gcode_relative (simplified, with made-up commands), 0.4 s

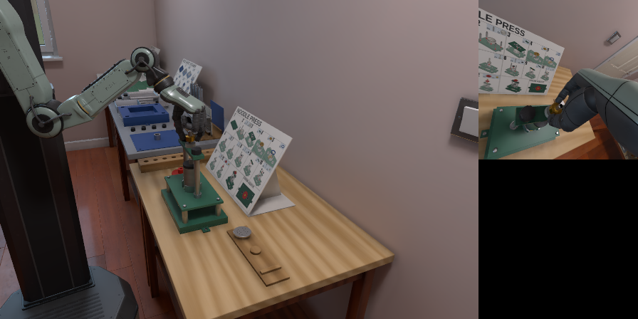R 302 473 1029, 0 0 -100, 65 76 0, 18, tips 21 29 149, 21 80 150, 8 54 85, -14 50 75. Base. Camera 1246 85 1397, -78 47 -40, 51 86 3

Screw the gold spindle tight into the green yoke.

G91 G1 X0.0 Y0.0 Z0.0 A0.0 B0.0 C0.0 S4.6
M100 (thumb) -19.8 11.6 1.0
M100 (index) 18.3 -10.6 0.9
